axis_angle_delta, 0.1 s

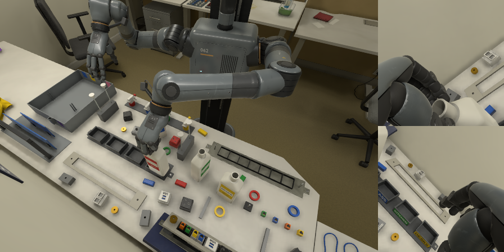R 332 -435 322, 0 0 -100, 100 0 0, 96, tips 17 -13 122, 29 106 123, 6 107 125, -18 107 121. L 599 -141 255, 0 0 -100, -97 24 0, 18, tips 16 -27 123, 25 -62 124, 6 -60 124, -14 -43 56. Base. Camera 883 72 794, -58 -17 -79, -27 96 0

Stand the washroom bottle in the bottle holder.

right position: 0.0 0.0 0.0
left position: -1.0 -0.5 -0.7; rotation: -0.10 0.10 -0.99 0.7; gripper: 0.3; thumb: 0.1 -0.7 -0.2; index: 0.0 0.5 -0.2; middle: 0.0 0.2 -0.1; ring: 0.0 0.0 0.0
base: 0.0 0.0 0.0
